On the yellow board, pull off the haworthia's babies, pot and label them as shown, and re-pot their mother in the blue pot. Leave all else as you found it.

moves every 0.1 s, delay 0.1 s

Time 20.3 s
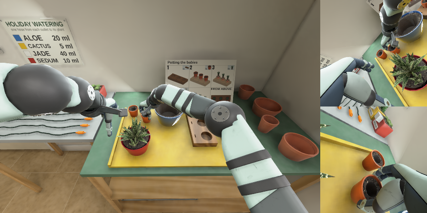C540 R478621379500600500435500576046t513510605i520568605m505569605r492534550e537558306 L458579326500600500504500400081t513511603i520411604m505411605r492466555e408520261

R506477468e528476495
R512483452r500501499e541475494
R526488449
R539492455
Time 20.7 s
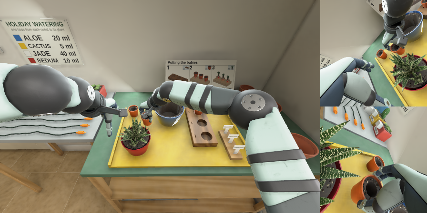C540 R482613364500600500435499576046t512510605i520568605m505569605r492534548e548548304 L458579326501600500504500400081t513511603i520411604m505411605r492466555e408520261

R549496463
R554498469r500501499
R557500473
R557500475e555505476
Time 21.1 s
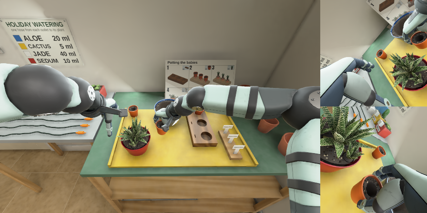C540 R502612349499600501436499576046t512510605i520568605m505569605r492535547e571542297 L458579326500600500504500400081t513511603i520411604m505411605r492466555e407520261

R557500476
R558500478
R559500485
R558500493
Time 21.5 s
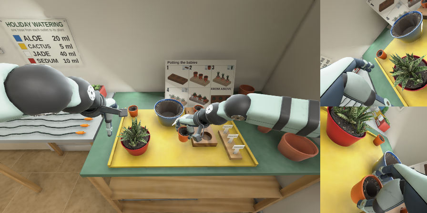C540 R526612340499600500436499576046t512510605i520568605m505569605r492536547e594544285 L458579326500600500504500400081t513511603i520411604m505411605r492466555e407520261

R555499505
R549499514
R537500517
R524500515
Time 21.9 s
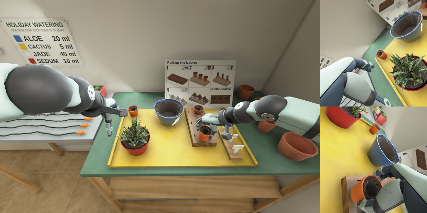C540 R548612343499600500436499576046t512510605i520568605m505569605r492536547e607550273 L458579326500600500504500400081t513511603i520411604m505411605r492466555e407520262

R511499508e501505502
Re500503502
hold
R499499499
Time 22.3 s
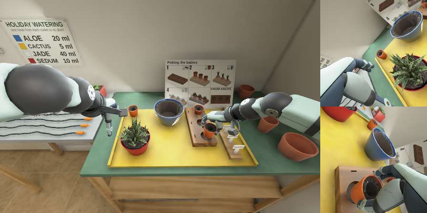C540 R553612346500600500435500576046t512510605i520568605m505569605r492536547e608552273 L458579326500600500504500400081t513511603i520411604m505411605r492466555e407520261

hold
hold
R498499500
R497499500
hold
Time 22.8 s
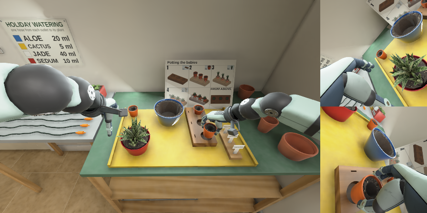C540 R553613347500600500436500576046t512510605i520568605m505569605r492536547e608552273 L458579326500600500504500400081t513511603i520411604m505411605r492466555e407520261

hold
Rt503529493i498484497m501485497
hold
R499502498
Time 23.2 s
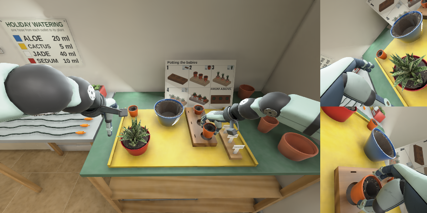C540 R553613347500600500436500576046t513510605i520568605m506569605r492536547e608552273 L458579326500600500504500400081t513511603i520411604m505411605r492466555e407520261

R498510497
R498516497
R499517498
R499514499t502517498i499491499m499492499
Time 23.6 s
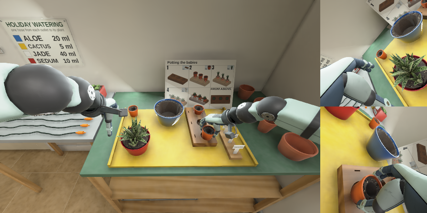C540 R552616346500600500435500576046t513510605i520568605m506569605r492536547e608553274 L458579326500600500504500400081t513511603i520411604m505411605r492466555e407520261

Rt500502500i500499500m500499500
Rt500499500i500501500m500501500
R500499498
Rt500499500i500501500
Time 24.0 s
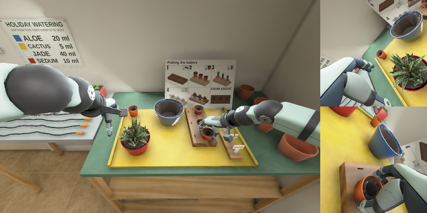C540 R552620346500600500436500576050t512508605i520570605m506571605r492536547e608554274 L458579326500600500504500400081t513511603i520411604m505411605r492466555e407520261

Rm500501500
Rt500496500i500504500m501504500
Rt500493500i500508500m500508500r500499504
R499499499m500508500r500498505
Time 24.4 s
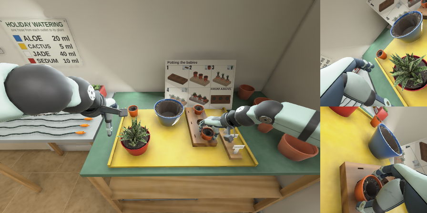C540 R552620346500600500436500576055t512506605i520573605m506573605r492536547e608555274 L458579326500600500504500400081t513511603i520411604m505411605r492466555e407520261

Ri500503500m499504500r500499506
Rt500499500m499499500r500499505
hold
hold
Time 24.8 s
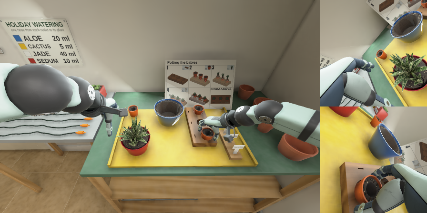C540 R552620346500600500436500576065t512501605i520578605m506579605r492534553e608555274 L458579326500600500504500400081t513511603i520411604m505411605r492466555e407520261

R497485500500500501500i499501500m500501500
R492471503500501502500m500501500
R475469512499505504500
R458476520498509507500
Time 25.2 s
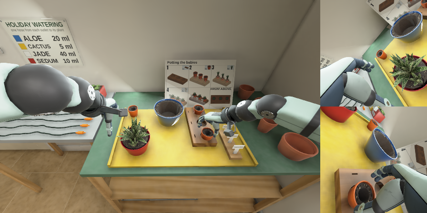C540 R550613348497600500437498577065t512501605i520578605m505578605r492533555e607552274 L458579326500600500504500400081t513511603i520411604m505411605r492466555e407520261

R447481526498512509500
R445483528498513511500e466494531
R445486527497514512500e465499531
R445490526497515513500
